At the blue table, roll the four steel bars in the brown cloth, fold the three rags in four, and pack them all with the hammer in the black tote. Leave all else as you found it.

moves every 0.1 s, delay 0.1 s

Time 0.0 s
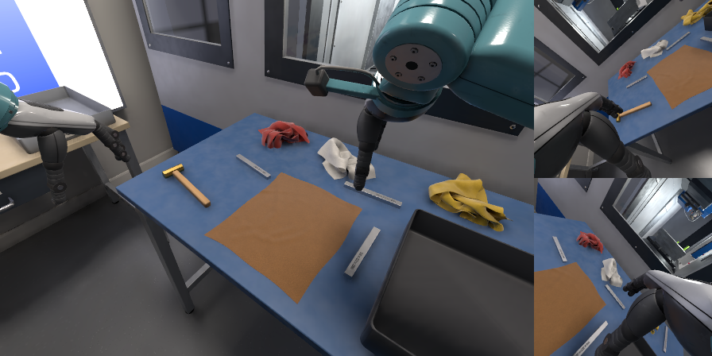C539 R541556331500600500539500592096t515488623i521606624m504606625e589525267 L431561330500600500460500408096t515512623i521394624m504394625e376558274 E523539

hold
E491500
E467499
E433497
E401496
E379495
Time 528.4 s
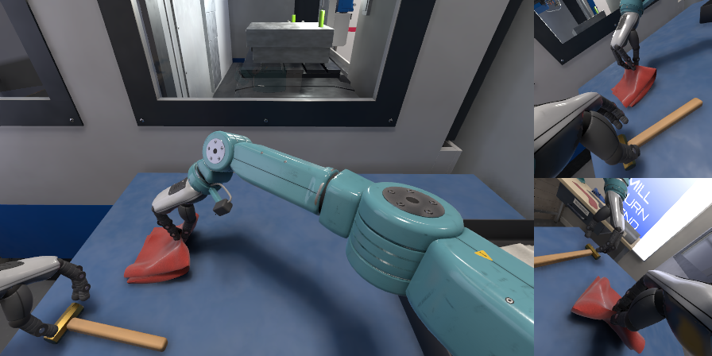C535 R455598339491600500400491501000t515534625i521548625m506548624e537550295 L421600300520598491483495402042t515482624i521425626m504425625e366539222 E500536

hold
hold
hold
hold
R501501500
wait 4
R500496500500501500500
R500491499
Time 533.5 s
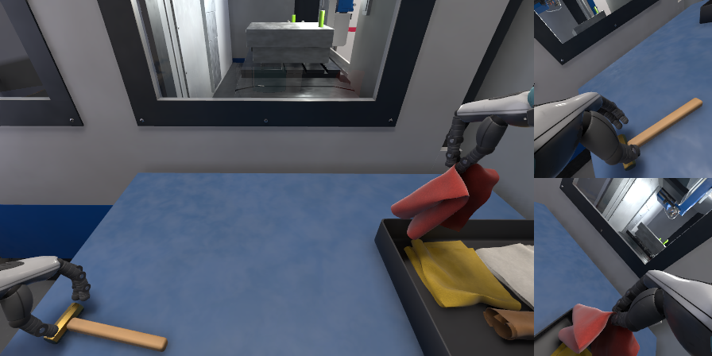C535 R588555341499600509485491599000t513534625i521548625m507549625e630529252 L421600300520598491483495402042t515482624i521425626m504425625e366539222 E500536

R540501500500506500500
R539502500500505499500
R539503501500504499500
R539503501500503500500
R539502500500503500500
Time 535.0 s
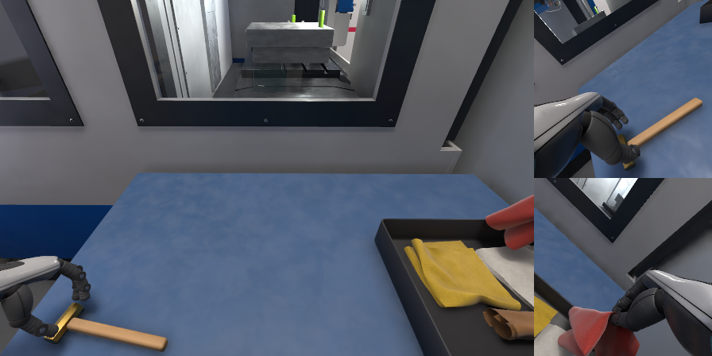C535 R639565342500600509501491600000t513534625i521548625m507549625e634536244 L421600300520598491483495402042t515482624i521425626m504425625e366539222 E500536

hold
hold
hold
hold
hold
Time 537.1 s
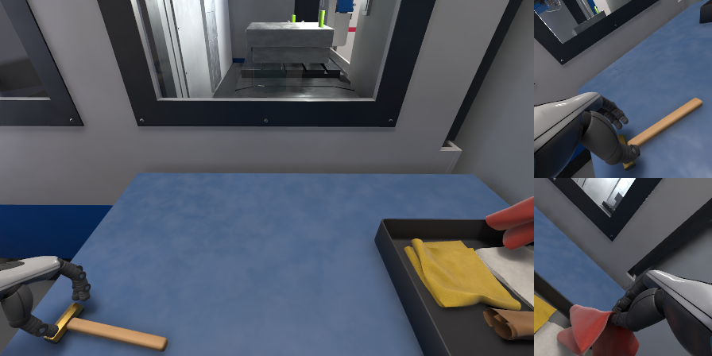C535 R640565342500600509501491600000t513534625i521548625m507549625e634536245 L421600300520598491483495402042t515482624i521425626m504425625e366539222 E500536

R500512509
R500515511e498498508
R499514514
R500510517
R500507519
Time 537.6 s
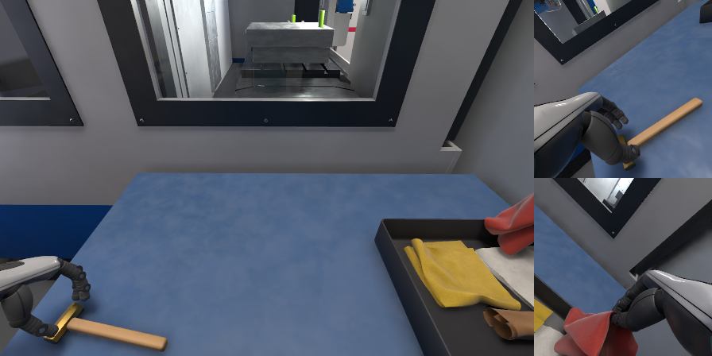C535 R640572348500600508501492600000t513534625i521548625m507549625e632535250 L421600300520598491483495402042t515482624i521425626m504425625e366539222 E500536

R500505520
R500504518
R500504514501500500500
R500504506
R500506498
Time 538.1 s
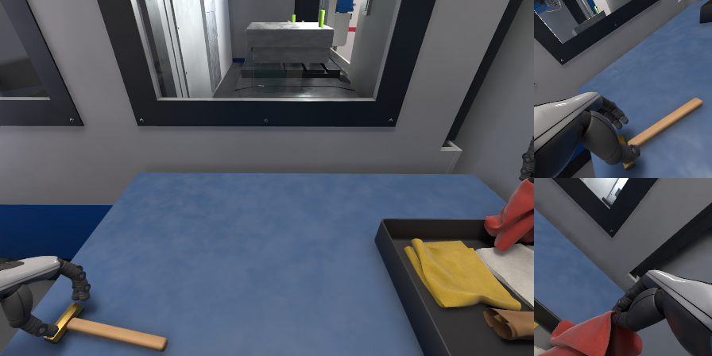C535 R640575356500600509500491600000t513534625i521548625m507549625e629535258 L421600300520598491483495402042t515482624i521425626m504425625e366539222 E500536

R500507489
R500507483
R501507480
R500508480
R500509480
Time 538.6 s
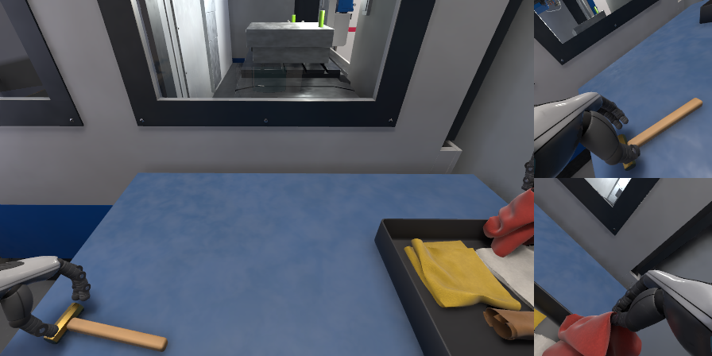C535 R640578349500600509501491600000t513534625i521548625m507549625e633537249 L421600300520598491483495402042t515482624i521425626m504425625e366539222 E500536

R500509480
R500509481
R500509482
R500510482499500501500
R500511482
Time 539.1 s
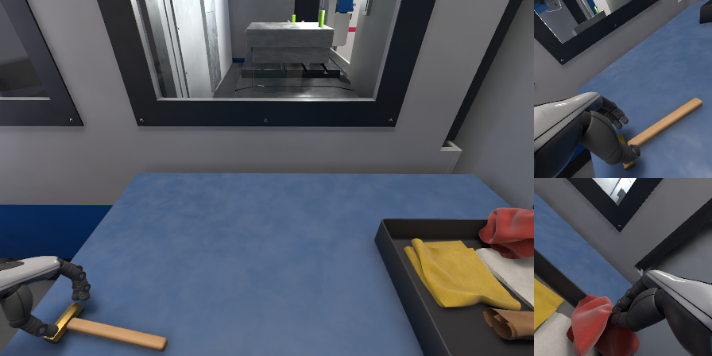C535 R640583339500600509501491600000t513534625i521548625m507549625e636540238 L421600300520598491483495402042t515482624i521425626m504425625e366539222 E500536

R500512482
R500512482
R500513483
R500513484
R500514485
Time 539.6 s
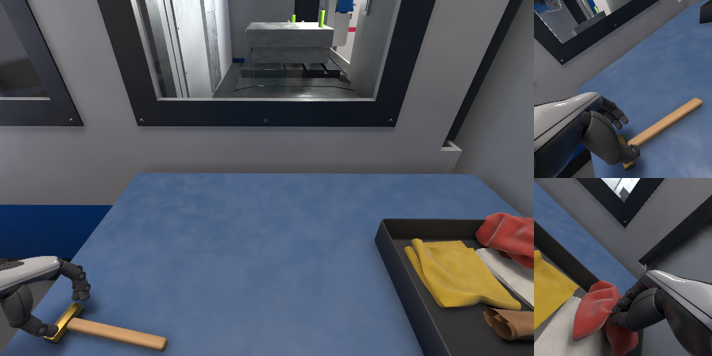C535 R640589330500600509501491600000t513534625i521548625m507549625e637542229 L421600300520598491483495402042t515482624i521425626m504425625e366539222 E500536

R500515485
R500515485
R500515485
R500516486e499505486
R500516486e499505487
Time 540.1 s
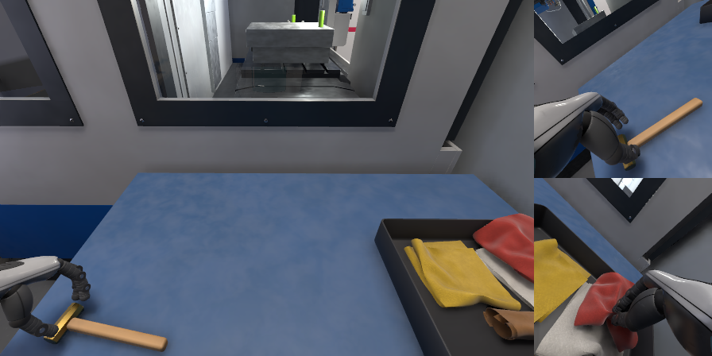C535 R640597322500600509501491600000t513534625i521548625m507549625e637543222 L421600300520598491483495402042t515482624i521425626m504425625e366539222 E500536

R500516487e499505488 Le499501500
R500515487
R500513490
R500511493
R500506497
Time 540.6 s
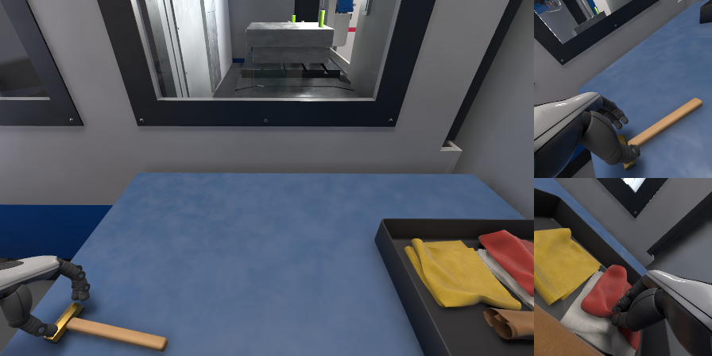C535 R639605316500600509501491600000t513534625i521548625m507549625e637545217 L421600300520598491483495402042t515482624i521425626m504425625e366539222 E500536

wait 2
R500500500
hold
E498500
E482500
E453500
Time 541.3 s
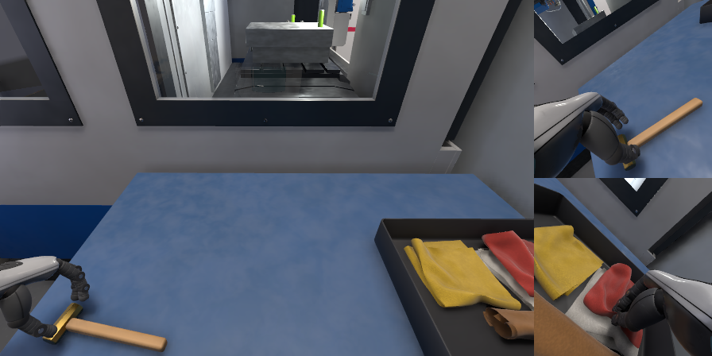C535 R636606320499600509497491600000t513534625i521548625m507549625e637545222 L418600297520598492487495401042t515482624i521425626m504425625e366539216 E498536

E419500
E393500
E382500
E389500
E415500
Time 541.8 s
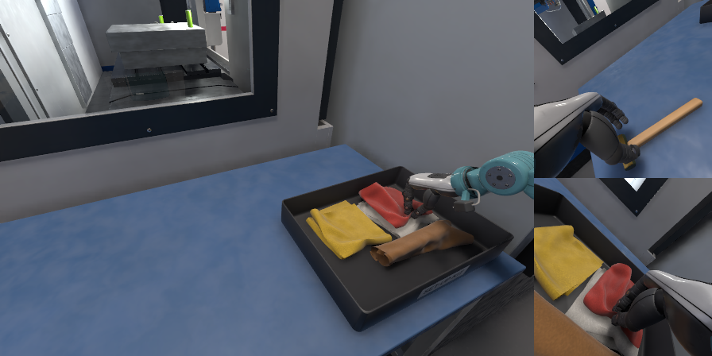C535 R574606374495600507449491586000t513534625i521548625m507549625e623545288 L395600248521598503536495407042t515482624i521425626m504425625e388539152 E469536

E450500
hold
hold
hold
hold
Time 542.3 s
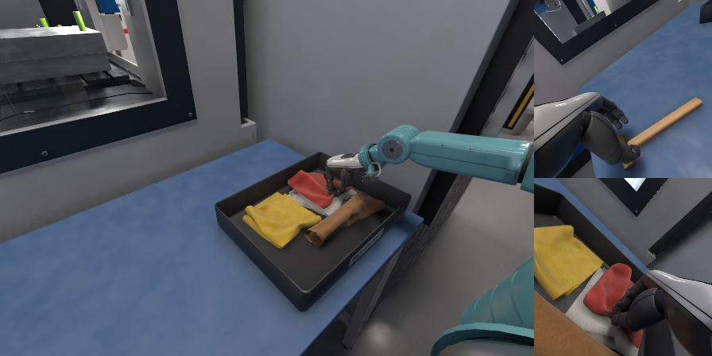C535 R548606384494600506435491575000t513534625i521548625m507549625e610545309 L393600229521598507552495415042t515482624i521425626m504425625e403539134 E459536

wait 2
R499497502
R497492504
R495487506
R494484508
R491479510501500500500
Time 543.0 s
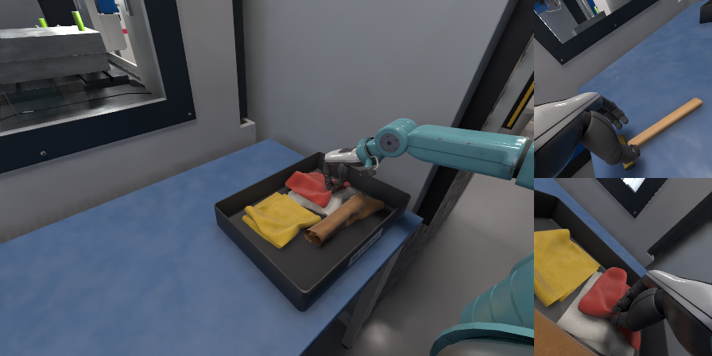C535 R546601387494600506435491575000t513534625i521548625m507549625e609544310 L393600229521598507552495415042t515482624i521425626m504425625e403539134 E459536

R489476512
R489474513
R489474513
R489474513
R489474513
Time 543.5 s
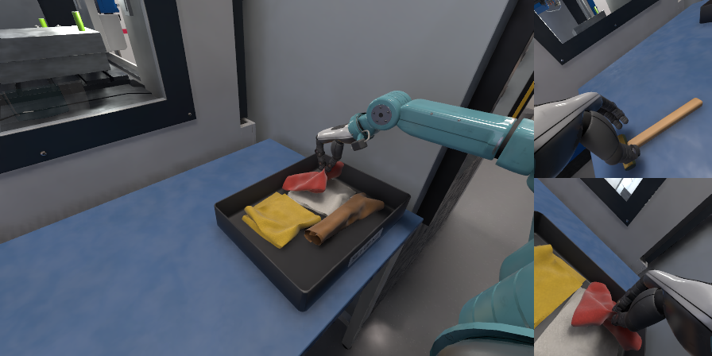C535 R540587393494600507435491575000t513534625i521548625m507549625e604542316 L393600229521598507552495415042t515482624i521425626m504425625e403539134 E459536

R488474513
R488474513
R488474513
R489475513
R488475514
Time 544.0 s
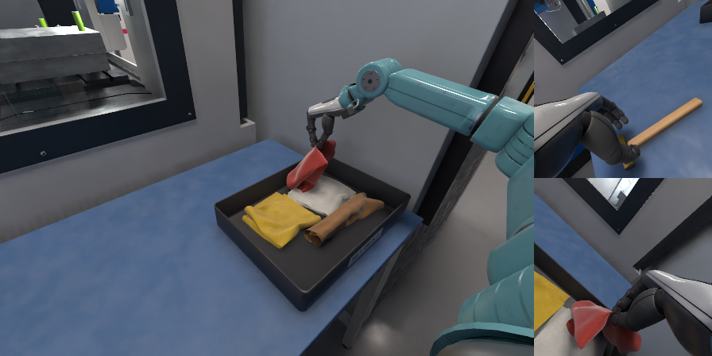C535 R534574400494600507435491575000t513534625i521548625m507549625e596539323 L393600229521598506552495415042t515482624i521425626m504425625e403539134 E459536

R488475514
R487476514e481487513
R487479515e480486512
R485481517
R484485518
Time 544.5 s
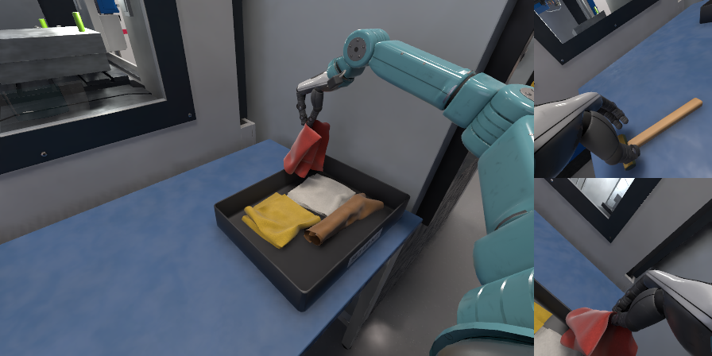C535 R527562409494600507435491575000t513534625i521548625m507549625e585533330 L393600229521598506552495415042t515482624i521425626m504425625e403539134 E459536

R483488520
R483493520
R483500519
R484506518
R487513515
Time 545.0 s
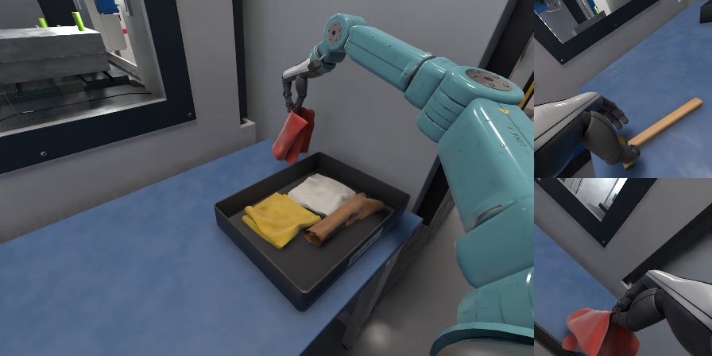C535 R518560419494600507435491575000t513534625i521548625m507549625e569530336 L393600229521598506552495415042t515482624i521425626m504425625e403539134 E459536

R490517512
R494519508
R497520504
R498516502
R498511502
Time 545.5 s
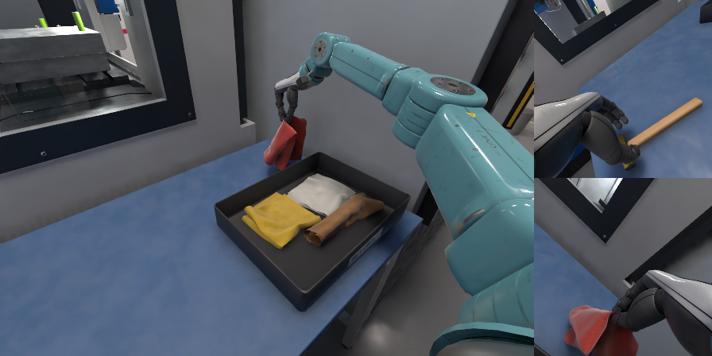C535 R515569422494600507435491575000t513534625i521548625m507549625e564534338 L393600229521598506552495415042t515482624i521425626m504425625e403539134 E459536

R499506501
hold
hold
hold
hold
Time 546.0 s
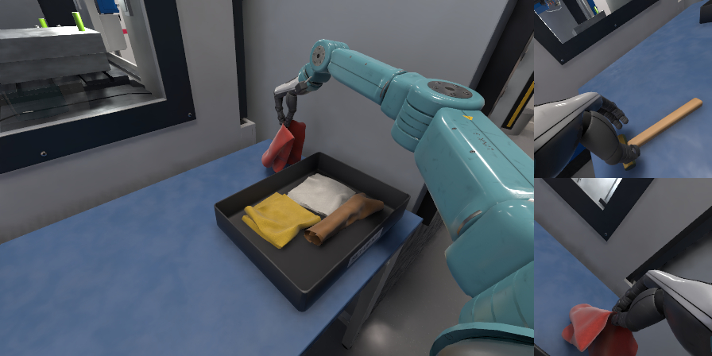C535 R515571423494600507435491575000t513534625i521548625m507549625e564534338 L393600229521598507552495415042t515482624i521425626m504425625e403539134 E459536

hold
hold
hold
hold
hold
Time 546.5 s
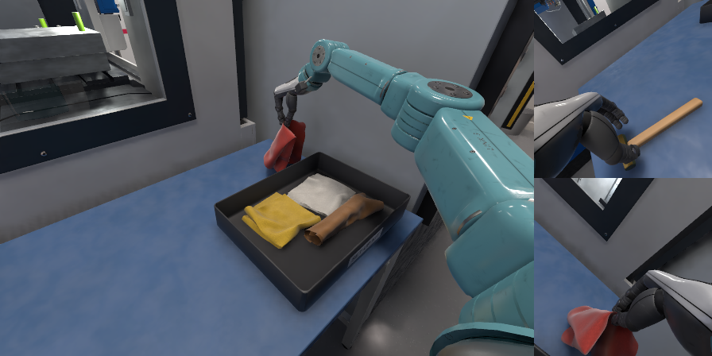C535 R515571423494600507435491575000t513534625i521548625m507549625e564534338 L393600229521598507552495415042t515482624i521425626m504425625e403539134 E459536

hold
hold
hold
R500501499500503500500
R501502498500506500500
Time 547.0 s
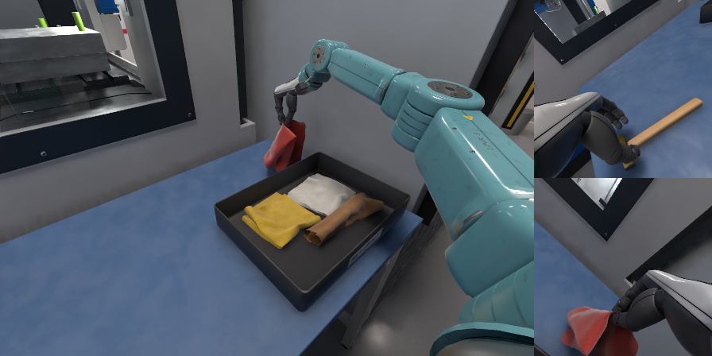C535 R515571422494600507436491576000t513534625i521548625m507549625e565534338 L393600229521598507552495415042t515482624i521425626m504425625e403539134 E459536

R502503496500509500500
R503503494500512500500e515494496
R502503494500513500500e513495496
R503504494499513500500
R504506493499511500500
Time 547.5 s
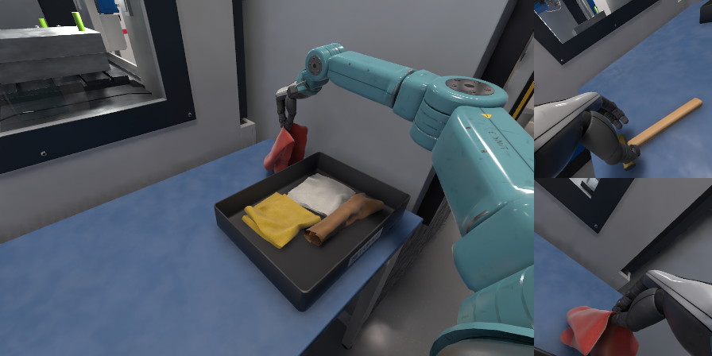C535 R516573419496600508455491589000t512534625i521547625m507549625e571533336 L393600229521598507552495415042t515482624i521425626m504425625e403539134 E459536

R506506492500509500500
R508507490500506500500
R510508489
R511509488
R512510487
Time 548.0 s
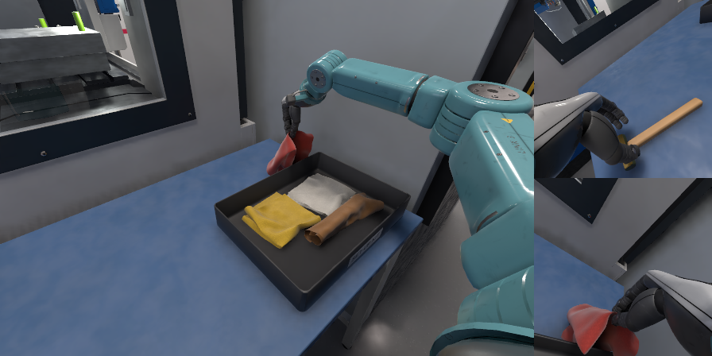C535 R520577414497600508461491592000t512534625i521547625m507549625e579535333 L393600229521598507552495415042t515482624i521425626m504425625e403539134 E459536

R512510487499499500500
R513510488499497500500
R513510488500494500500
R513510488500493500500
R512510488500492500500
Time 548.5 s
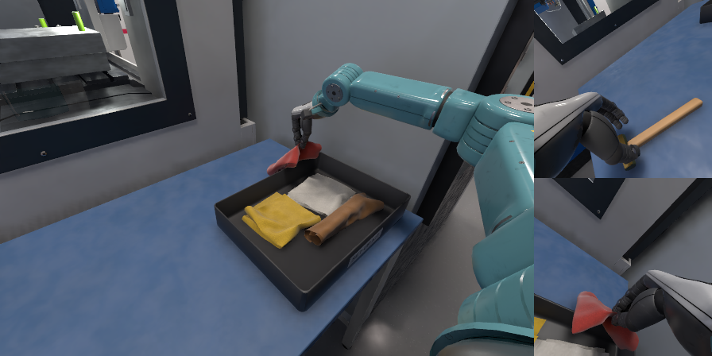C535 R527582408496600508455491589000t512534625i521547625m507549625e589538329 L393600229521598507552495415042t515482624i521425626m504425625e403539134 E459536

R512511488500492500500
R512511488499493500500
R513511488499493500500
R512511488500493500500
R512511488500493500500
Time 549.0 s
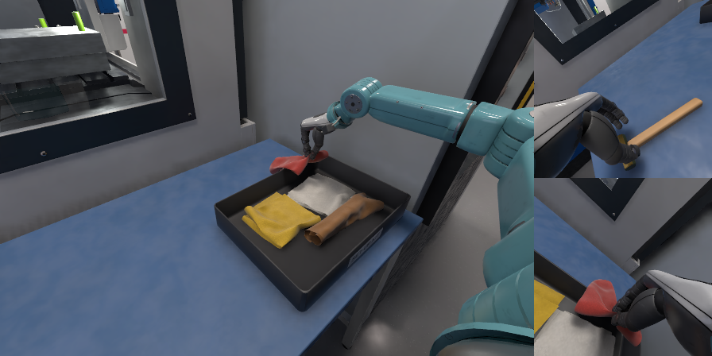C535 R533588401495600507443491582000t513534625i521547625m507549625e596541323 L393600229521598507552495415042t515482624i521425626m504425625e403539134 E459536

R512511488499494500500
R512510488500494500500
R510509490500495500500
R507507493500496500500
hold
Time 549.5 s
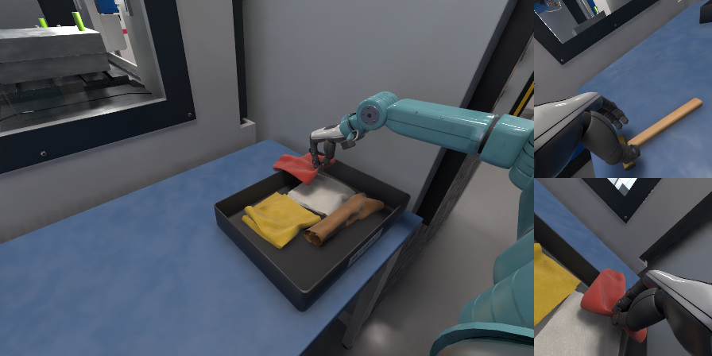C535 R539593396494600507435491575000t513534625i521547625m507549625e602542319 L393600229521598507552495415042t515482624i521425626m504425625e403539134 E459536

R501501499
hold
hold
hold
hold
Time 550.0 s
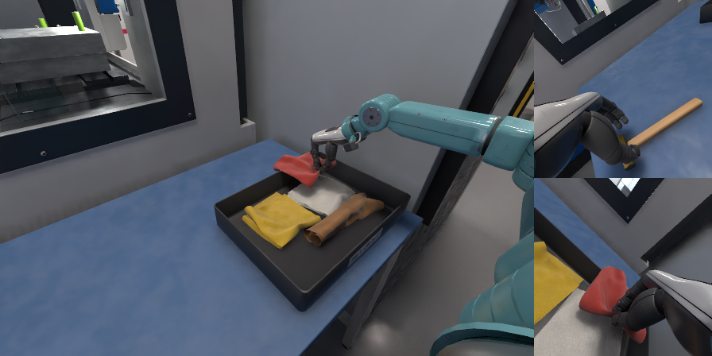C535 R539593396494600507435491575000t513534625i521547625m507549625e602542318 L393600229521598507552495415042t515482624i521425626m504425625e403539134 E459536

hold
hold
hold
hold
hold
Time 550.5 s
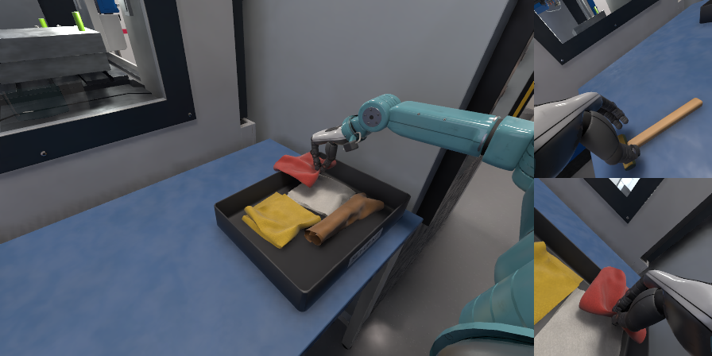C535 R539593396494600507435491576000t513534625i521547625m507549625e602542318 L393600229521598507552495415042t515482624i521425626m504425625e403539134 E459536

hold
hold
R502502500
R504504500
R507507499
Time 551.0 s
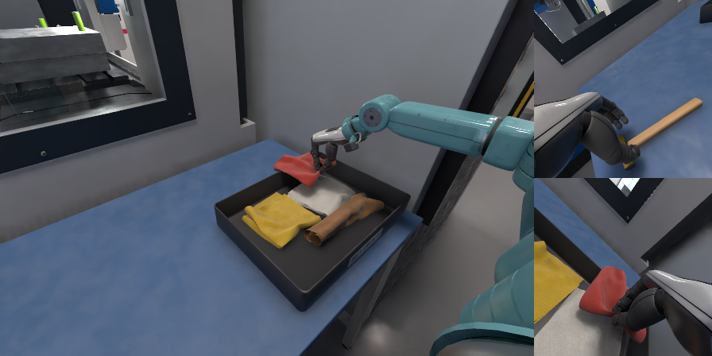C535 R540594396494600507435491576000t513534625i521547625m507549625e602542318 L393600229521598507552495415042t515482624i521425626m504425625e403539134 E459536

R508509499
R508510497
R508510496
R508510494
R508509493
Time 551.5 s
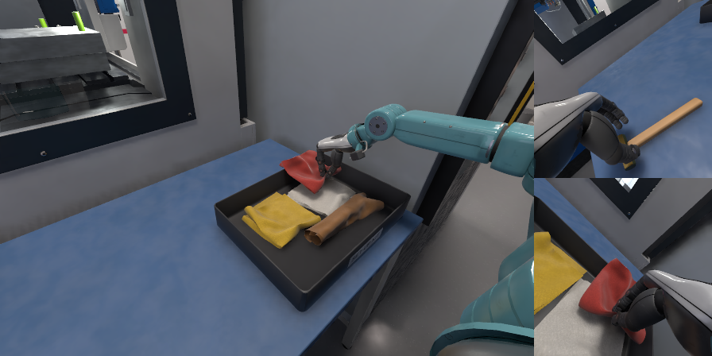C535 R544599394494600507435491576000t513534625i521547625m507549625e605543316 L393600229521598507552495415042t515482624i521425626m504425625e403539134 E459536

R507508492
R507508492
R507508491
R507506490
R508505490e507505491 Le499500500
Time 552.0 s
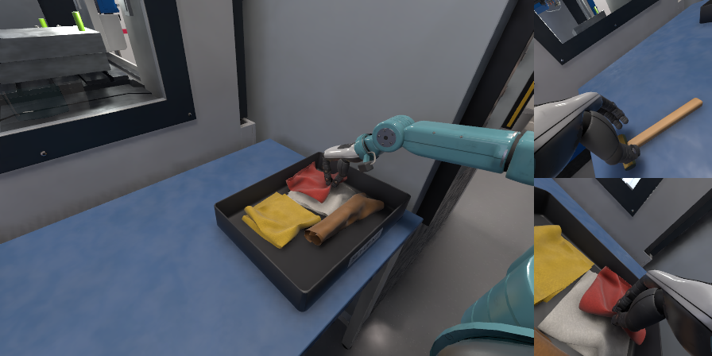C535 R548603389494600507435491576000t513534625i521547625m507549625e608544311 L393600229521598507552495415042t515482624i521425626m504425625e403539134 E459536

R507505490
R507505490
R507505489499500500500
R506504491
R504502494
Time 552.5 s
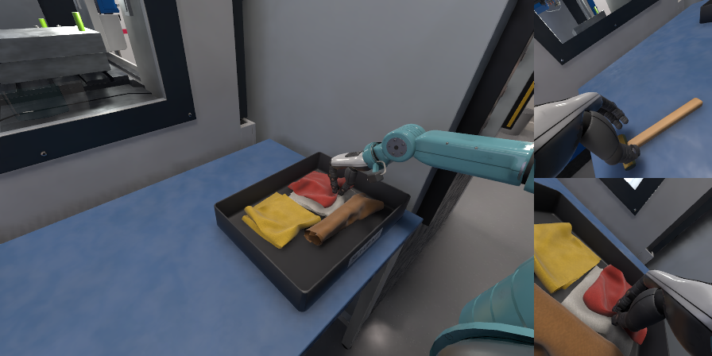C535 R551605384494600506435492576000t513534625i521547625m507549625e612545307 L393600229521598507552495415042t515482624i521425626m504425625e403539134 E459536

R502501497
hold
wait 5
Rt506534485m498491495
R500499500t504522492i499492496m498499498
R500498500t503501498i500513502m499515501
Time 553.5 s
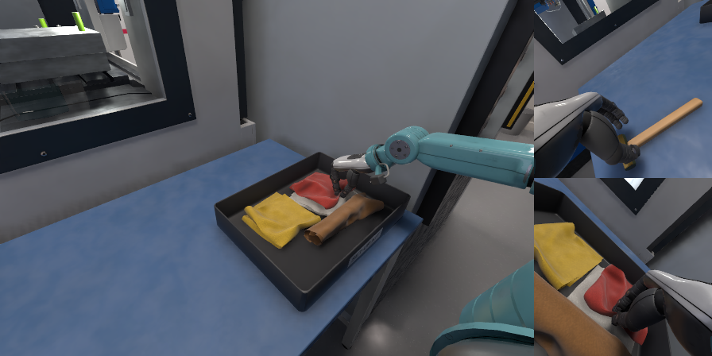C535 R552606383494600506435492576000t512534625i521547625m504549625e612545306 L393600229521598507552495415042t515482624i521425626m504425625e403539134 E459536

Rt503487499i500523501m501520501
R501498500t503482500i500522500m500517500
Ri500517499m500513500
R500498500501500500500t500494500i500507499m500507500
Ri500502500
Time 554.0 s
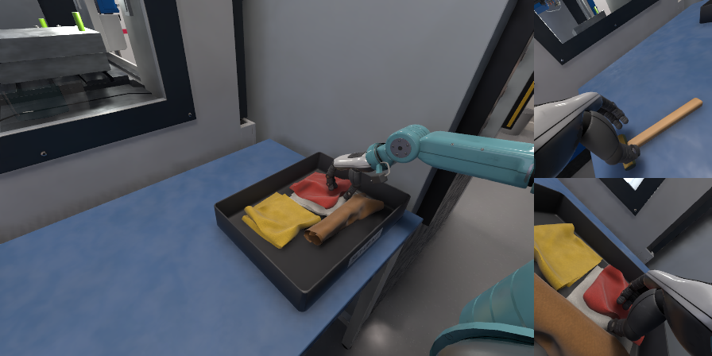C535 R552605383494600506435492576037t516520624i521573625m504572625e612545306 L393600229521598507552495415042t515482624i521425626m504425625e403539134 E459536

R500499500m500501500
R500499500
R500498500
R500498500
hold
